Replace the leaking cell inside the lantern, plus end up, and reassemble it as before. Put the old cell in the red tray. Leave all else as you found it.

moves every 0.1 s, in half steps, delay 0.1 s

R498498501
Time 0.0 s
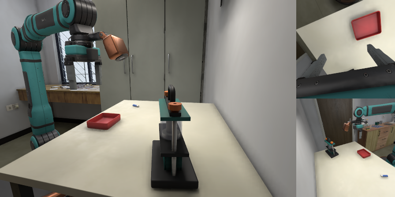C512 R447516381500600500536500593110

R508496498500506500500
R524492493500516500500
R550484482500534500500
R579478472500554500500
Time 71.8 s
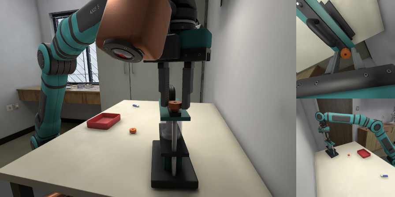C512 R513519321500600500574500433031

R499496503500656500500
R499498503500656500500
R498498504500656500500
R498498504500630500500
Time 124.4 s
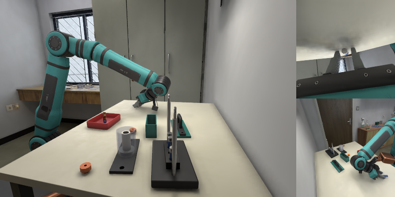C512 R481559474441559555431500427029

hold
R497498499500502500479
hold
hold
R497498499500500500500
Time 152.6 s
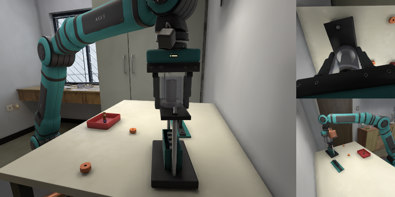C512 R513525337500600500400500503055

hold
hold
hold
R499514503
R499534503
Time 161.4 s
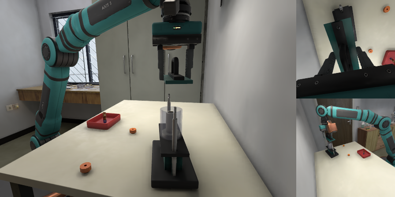C512 R516509346500600501400500504055

R483546452
R490536478
R497520495
hold
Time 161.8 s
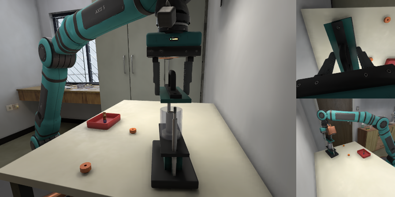C512 R513517337500600500400500504055

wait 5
R498496504
R499496505
hold
hold
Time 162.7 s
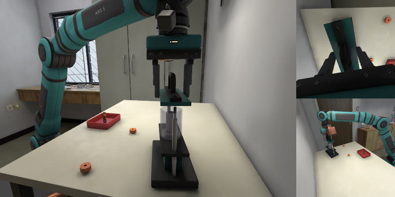C512 R513517337500600500400500504055

hold
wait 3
R498500501
R498504501
R498510501
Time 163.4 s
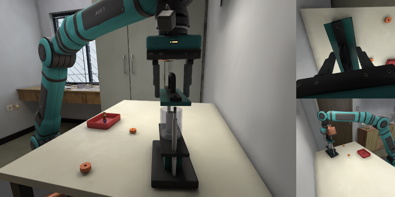C512 R513518337500600500400500504055

R499512503
R499512503
R499512503
R498512504
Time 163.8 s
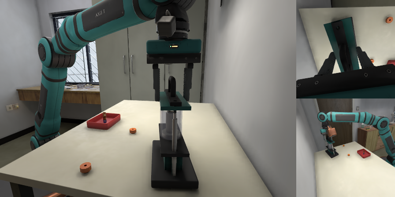C512 R513520337500600500400500504055

R498512504
R498510504
R499508503
R499510503
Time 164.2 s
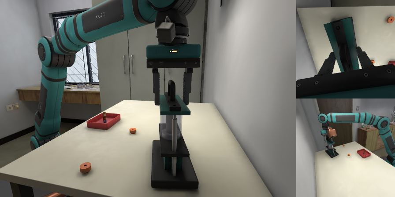C512 R513522337500600500400500504055

R499510503
R499512503
hold
R498504501
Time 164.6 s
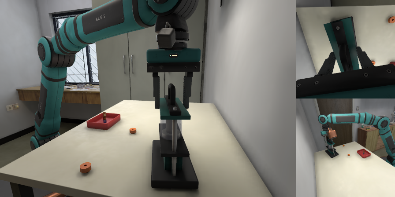C512 R513524337500600500400500504055

hold
hold
hold
R499498503500500500515
hold
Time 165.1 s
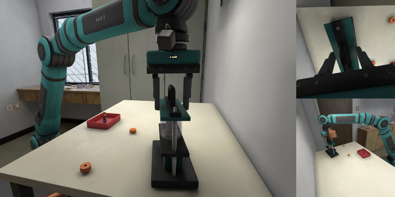C512 R513525337500600500400500504061

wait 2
R498496504
R498482504
R498464504
R495432503500502500500
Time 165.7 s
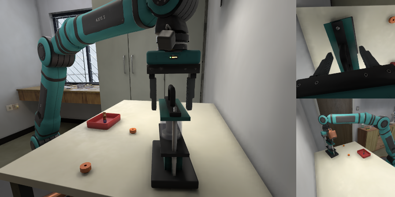C512 R513524337500600500400500504070

R489406502
R476396498499504498500
R459400497499506498500
R434430495500506500500
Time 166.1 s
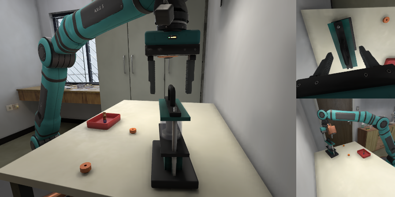C512 R512511337500600500400500505070

R412466492500506500500
R394510490500508500500
R382542488500508500500
R379568488500508500500
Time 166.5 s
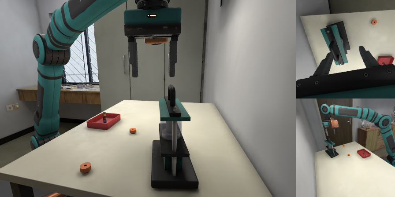C512 R501506336500600500400500508070

R382586488500508500500
R389598489500508500500
R394606490498510501467
R400612492498510501500
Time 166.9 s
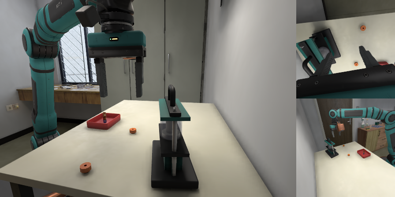C512 R481520333500600500401500513070

R405616493498508501500
R417618493500508500500
R430618495500508500500
R447602496
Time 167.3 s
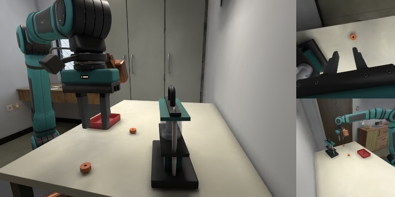C512 R467538332500600500402500518037

R465580500500506500500
R479548501
R489524502
hold
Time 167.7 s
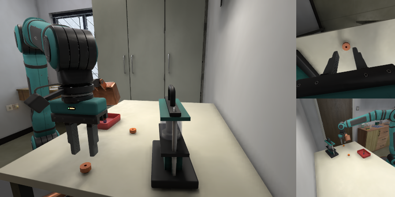C512 R461551331500600500402500521037

hold
R499498503
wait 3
R501508502500502500500
R501518502500504500500
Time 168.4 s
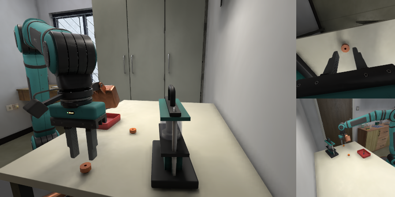C512 R461552331500600500402500521037

R501530502500506500500
R500536500
R498536501
R498532501
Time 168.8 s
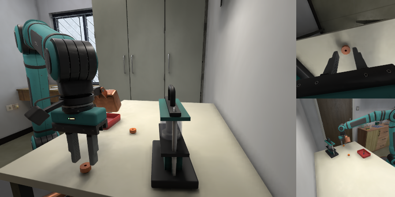C512 R461556331500600500403500524037

R499520503
hold
hold
hold
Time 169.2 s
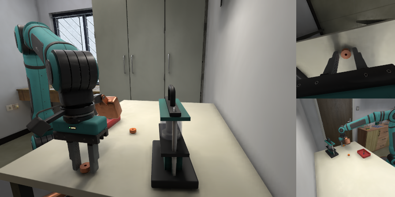C512 R461560331500600500403500524037

hold
R497496502500500500481
hold
hold
R499498503
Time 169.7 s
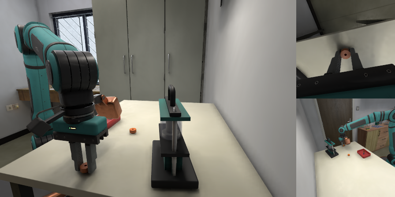C512 R461560331500600500403500524025

R501488502
R502472503
R512446500500496500490
R528422497500492500500
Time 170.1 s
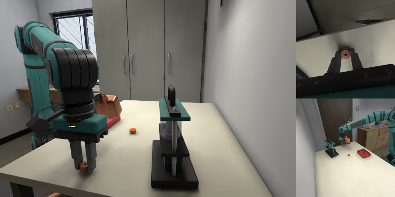C512 R461557331500600500403500524025

R551400491500486500500
R570388489500484500500
R582378486500480500500
R590376487500480500500
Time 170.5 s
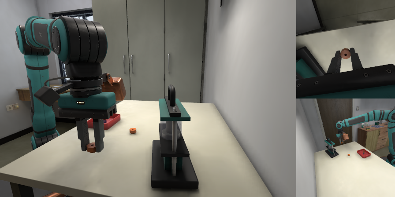C512 R470541329500600501401500516025

R596376485498478501500
R598378484498480501500
R604382483499478498500
R606386484499480498500
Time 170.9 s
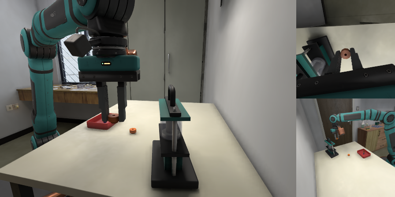C512 R483525327499600500400499506025

R608394483499480498500
R611404483500480500500
R605430485500482500500
R596464485500484500500
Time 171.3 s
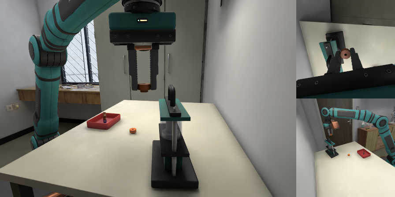C512 R502508323500600500400500494025

R576498490500486500500
R551524496499488498500
R528532497
R512522500
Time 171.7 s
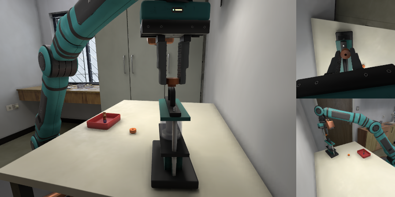C512 R512509321500600500401500487025

R504512502500498500500
R501504502
hold
hold
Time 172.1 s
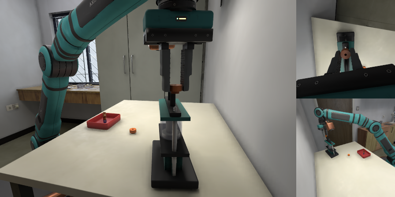C512 R513511321500600500401500487025

hold
R499512503
R499528503
R499536503
R498532504
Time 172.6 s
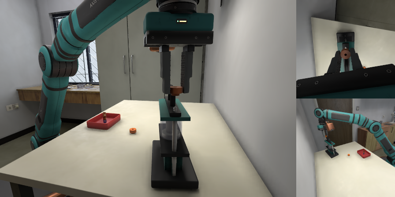C512 R513514321500600500401500487025

R498524504
R498516504
R499512503
R499510503
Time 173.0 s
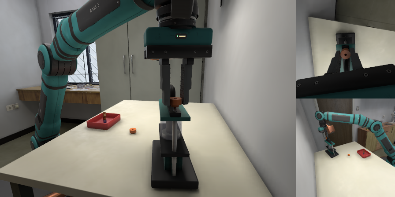C512 R513518321500600500401500487025

hold
hold
hold
R499500503500544500500
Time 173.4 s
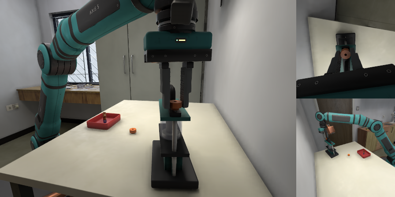C512 R513519321500600500401500487025

R499500503500590500500
R499500503500630500500
R499502503500646500500
R499502503500652500500
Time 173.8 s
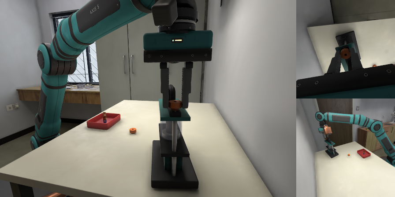C512 R513519321500600500405500531025

R499502503500654500500
R499502503500654500500
R499502503500654500500
R499502503500654500500
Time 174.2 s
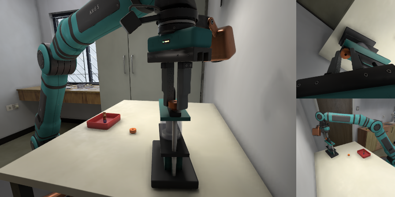C512 R513519321500600500457500590025

R499502503500654500500
R499502503500654500500
R499502503500654500500
R499502503500654500500
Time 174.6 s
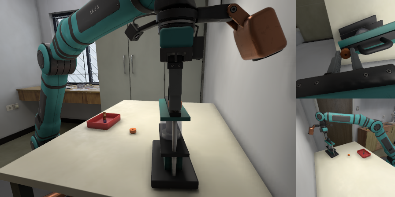C512 R513519321500600500537500593025

R499502503500654500500
R499502503500654500500
R499502503500654500500
R499502503500654500500
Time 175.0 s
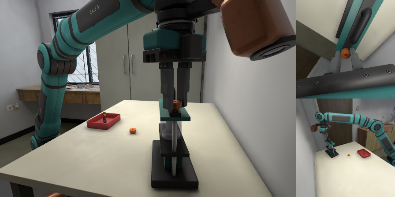C512 R513519321500600500589500546025

R499502503500654500500
R499502503500654500500
R499502503500654500500
R499502503500654500500
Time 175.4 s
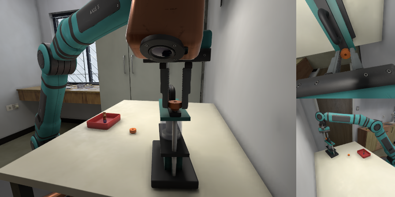C512 R513519321500600500590500457025

R499502503500654500500
R499502503500654500500
R499502503500654500500
R499502503500654500500
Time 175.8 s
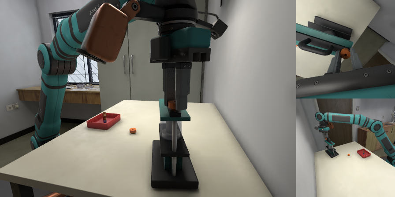C512 R513519321500600500530500405025

R499502503500646500500
R499502503500608500500
R499502503500564500500
hold
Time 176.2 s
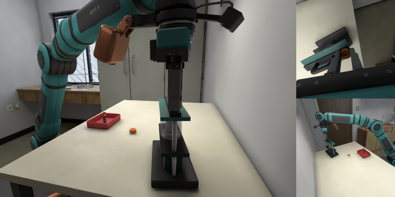C512 R513519321500600500461500408025

hold
hold
hold
R499500503500500500510
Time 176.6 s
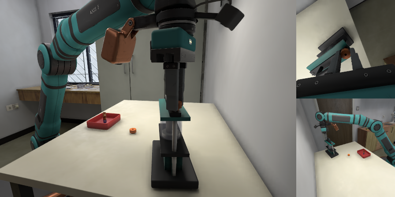C512 R513519321500600500454500411025

R499498503500492500506
R499498503500454500500
R498494504500410500500
R498494504500372500500
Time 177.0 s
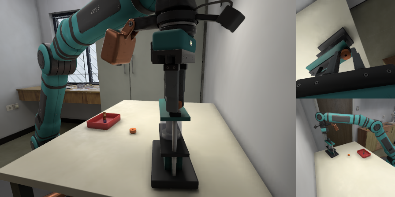C512 R513519321500600500464500407031

R499496503500354500500
R499496503500346500500
R499496503499344498500
R498496504499344498500
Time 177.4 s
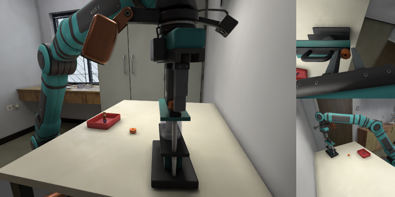C512 R513519321500600501539501408031

R498496504499344498500
R498498504497344499500
R499498503499344498500
R499498503500344500500
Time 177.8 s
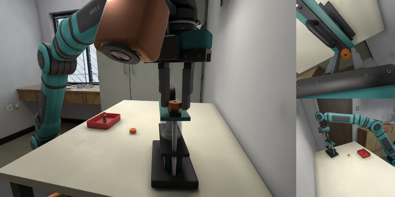C512 R513519321500600500594500467031

R498496501500344500500
R498496501500344500500
R499496503499344498500
R498496504499344498500
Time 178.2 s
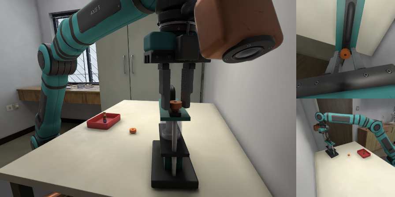C512 R513519321499600500592501539031

R499496503499344498500
R499496503500344500500
R499498503500346500500
R499498503500346500500
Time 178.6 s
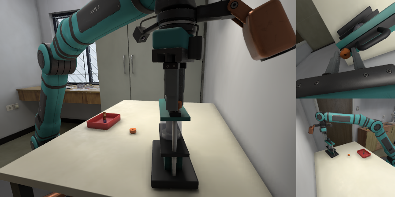C512 R513519321500600500523501597031

R497498502502344499500
R497496502500344500500
R498496501501344502500
R499496503500344500500
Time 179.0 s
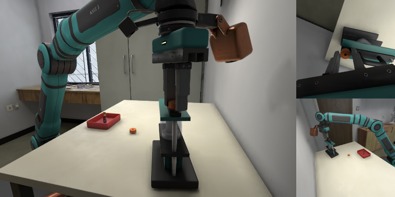C512 R513519321500600500444500583031

R499496503501344502500
R499498503501344502500
R499496503501344502500
R499498503500344500500
